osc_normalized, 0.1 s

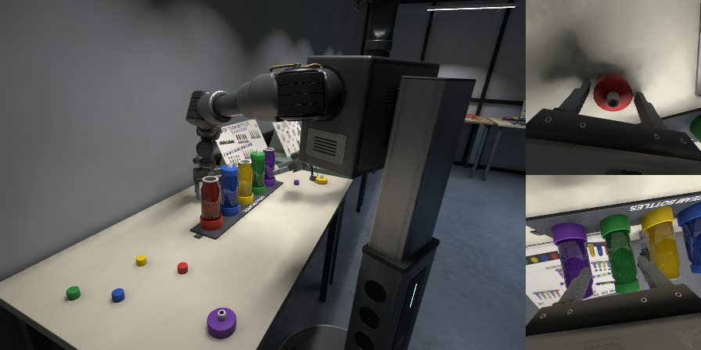R 489 -97 124, 74 51 -44, -56 83 0, 84. L 624 178 20, -1 0 -100, -17 -99 0, 79. Base. Camera -384 746 537, 71 -61 -34, -64 -77 4

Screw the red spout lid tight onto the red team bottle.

[0.000, 0.000, 0.000, 0.000, 0.000, 0.000, -0.53, 0.000, 0.000, 0.000, 0.000, 0.000, 0.000, 0.19, 0.000, 0.000, 0.000]
